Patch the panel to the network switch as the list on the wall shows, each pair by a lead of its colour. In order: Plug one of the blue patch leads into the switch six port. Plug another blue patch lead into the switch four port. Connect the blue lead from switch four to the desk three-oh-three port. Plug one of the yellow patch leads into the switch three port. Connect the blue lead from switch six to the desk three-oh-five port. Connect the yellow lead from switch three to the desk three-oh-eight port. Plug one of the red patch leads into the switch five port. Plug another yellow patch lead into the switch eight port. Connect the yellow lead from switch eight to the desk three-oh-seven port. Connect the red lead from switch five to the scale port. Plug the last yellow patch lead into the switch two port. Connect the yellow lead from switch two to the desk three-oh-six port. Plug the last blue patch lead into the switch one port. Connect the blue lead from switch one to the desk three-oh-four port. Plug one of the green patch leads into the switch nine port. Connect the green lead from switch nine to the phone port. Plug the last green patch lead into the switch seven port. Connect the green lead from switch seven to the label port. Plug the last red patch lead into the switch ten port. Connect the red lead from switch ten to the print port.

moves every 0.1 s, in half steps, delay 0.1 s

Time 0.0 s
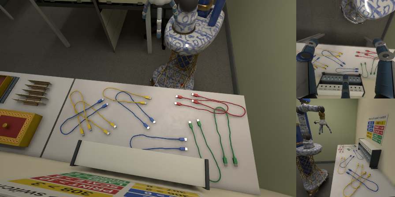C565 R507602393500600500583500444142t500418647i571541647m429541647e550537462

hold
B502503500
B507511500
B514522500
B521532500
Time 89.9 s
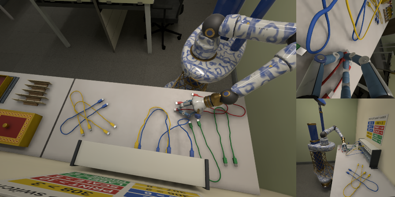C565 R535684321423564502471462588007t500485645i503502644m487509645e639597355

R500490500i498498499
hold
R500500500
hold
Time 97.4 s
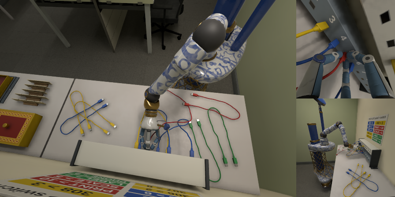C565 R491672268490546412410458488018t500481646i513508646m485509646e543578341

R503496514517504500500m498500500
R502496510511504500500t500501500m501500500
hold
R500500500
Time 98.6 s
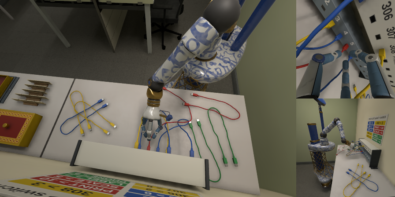C565 R493665281487555418409459488024t500480647i517510646m483510647e548567348

R510446565
R510452559
R508466544
R503478528
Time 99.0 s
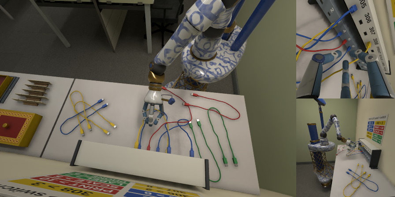C565 R495654295487555417409459488024t500480647i517510646m483510647e551555359

R499488513
hold
hold
hold
B500499500
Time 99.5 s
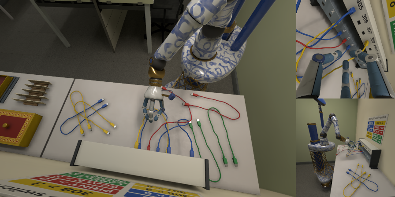C565 R496652297487555418409460487024t500480647i517510646m483510647e552553362

B503494500
R500500500 B508484500
B513473500
B517463500
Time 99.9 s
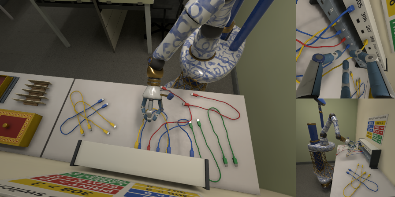C565 R493652298487555418409459487024t500480647i517510646m483510647e549553363

B521455500
B524449500
B526446500
B527444500
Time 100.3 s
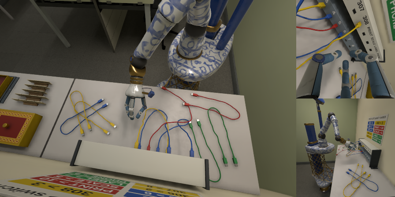C565 R468652302487555418409460487024t500480647i517510646m483510647e521553367

B526445500
B525449500
B522455500
B518462500
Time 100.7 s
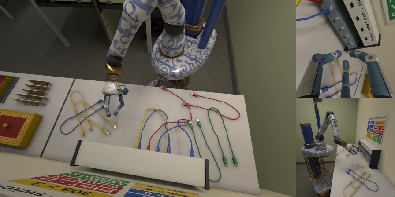C565 R444652305487555418409460487024t500480647i517510646m483510647e501553370

B513473500
B508483500
hold
hold
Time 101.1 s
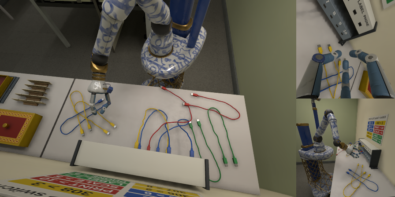C565 R430652307487555418409460487024t500480647i517510646m483510647e487553373

hold
hold
hold
hold
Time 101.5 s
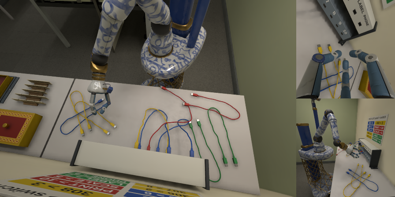C565 R431652307487555418409460487024t500480647i517510646m483510647e487553373

R500500500500500497500
R494508497498500479500
R487516496501500459500
R481520493505500446500
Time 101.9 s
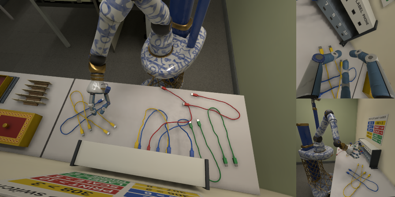C565 R430653307493556417405470488024t500480647i517510646m483510647e485554372

R481522493507502438500
R481524493513504435500
R481526493517504436500
R481524493523504442500e451560473
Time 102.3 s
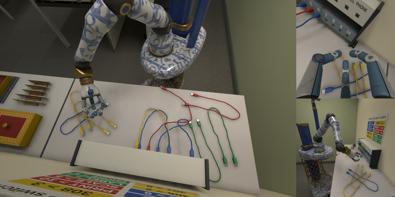C565 R427658305519559422402517489024t500480647i517510646m483510647e473563369

R480526492529504441500
R481528490534506444500
R483530489537508447500
R486534486540508453500
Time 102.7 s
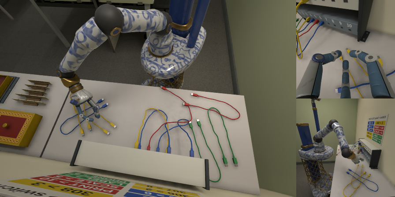C565 R423665304546562437422563505024t500480647i517510646m483510647e459581362

R488542483544508457500
R497556480542508465500
R505564477533506474500
R510554481524504484500
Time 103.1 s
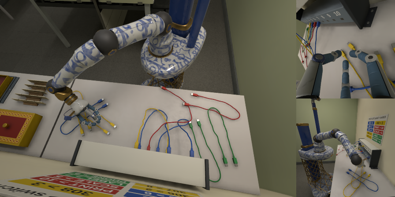C565 R422677300562564455443577530024t500480647i517510646m483510647e451603359

R508536489513504493500
R504516493504502498500
hold
hold
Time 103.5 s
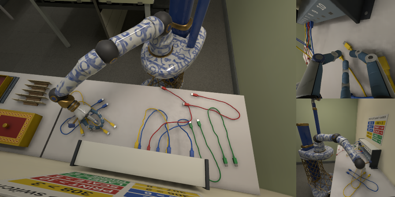C565 R424683299564565458446576536024t500480647i517510646m483510647e450609359

hold
hold
hold
R511508483500502500500
R522518468
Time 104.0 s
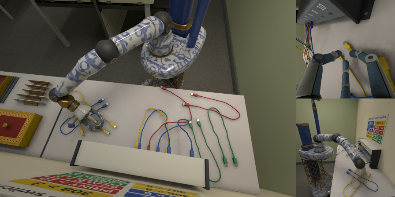C565 R424682299564565458446576535024t500480647i517510646m483510647e450608358

R521522470e514520483
R515522478499502499500
R512520487
R507518496500500500500
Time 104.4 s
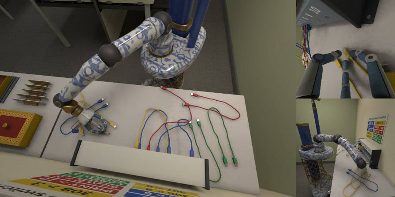C565 R428688292563564457447577536024t500480647i517510646m483510647e453613355

R503512497
hold
Ri501503501m499504501
Rt500505500i497501501m504501501
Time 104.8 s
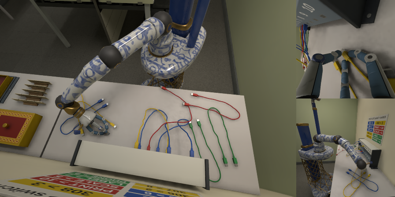C565 R428689292563564457447577536021t500480647i516507646m483506646e453614355

hold
Rt500505500i496500501m504501501
Rt500505500i500503501m500503501
Rt500505500m500503500
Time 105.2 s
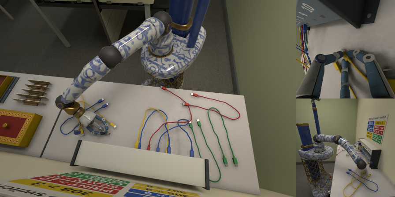C565 R428689292563564457447577536014t500486647i514505646m486505646e453614355

Rt500505500
Rt500505500
Rt500505500
Rt500502498i497501499m504501499
Rt500505497i492497497m508498497
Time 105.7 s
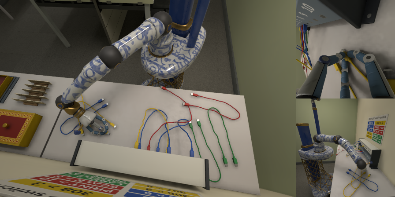C565 R429689292563564457447577536011t500491647i514506646m485506646e453614355

Rt500508495i487495494m513495494
Rt500509495
R501496501
R500488503
R499480501t500506497m512496494
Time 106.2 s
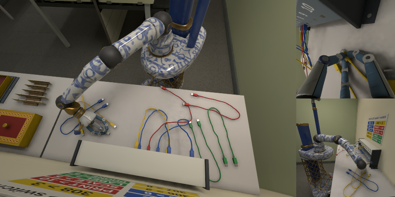C565 R429689292563564457447577536007t500493645i513505646m487505645e453613355

R500472500i488495494
R500472500m513496494
R500476500
R500486500t500504498
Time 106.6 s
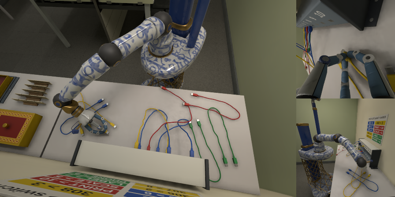C565 R429684292563564457447577536007t500494645i513505646m487505646e453609355

Ri487495493
Rm513496493
Ri487496493
hold
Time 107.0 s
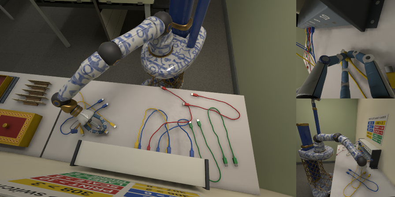C565 R429682292563564457447577536007t500494645i513505646m487505646e454608355

R502492510500504500500t500508496i482493490m518493490
R503480525500512500500t500509495i481492489m519492489
R513472535499520499500m519492488
R525470541499526499500i481492488
